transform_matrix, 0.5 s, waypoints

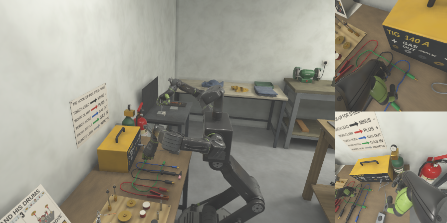R 410 -235 321, -7 73 -68, 95 -16 -27, 15, tips 17 26 107, 17 69 107, 7 44 74, -10 40 66, -21 39 59. L 448 110 94, -4 -50 -86, -55 -71 43, 15, tips 17 -26 106, 17 -68 108, 6 -43 74, -10 -40 66, -21 -39 60. Base. Camera 171 1381 947, 12 -92 -38, -99 -13 1
right matrix: 0.307 0.950 -0.065 0.410 0.659 -0.163 0.734 -0.235 0.686 -0.268 -0.676 0.321; gripper: 0.015; thumb: 0.017 0.026 0.107; index: 0.017 0.069 0.107; middle: 0.007 0.044 0.074; ring: -0.010 0.040 0.066; little: -0.021 0.039 0.059
left matrix: 0.831 -0.554 -0.036 0.448 -0.495 -0.710 -0.501 0.110 0.252 0.434 -0.865 0.094; gripper: 0.015; thumb: 0.017 -0.026 0.106; index: 0.017 -0.068 0.108; middle: 0.006 -0.043 0.074; ring: -0.010 -0.040 0.066; little: -0.021 -0.039 0.060
base: 0.000 0.000 0.000

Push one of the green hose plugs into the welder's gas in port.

right matrix: 0.307 0.949 -0.066 0.410 0.659 -0.162 0.734 -0.235 0.687 -0.269 -0.676 0.321
left matrix: 0.314 -0.945 -0.093 0.456 -0.910 -0.272 -0.314 0.091 0.271 0.183 -0.945 0.079; index: 0.017 -0.069 0.108; middle: 0.006 -0.044 0.075
base: 0.000 0.000 0.001
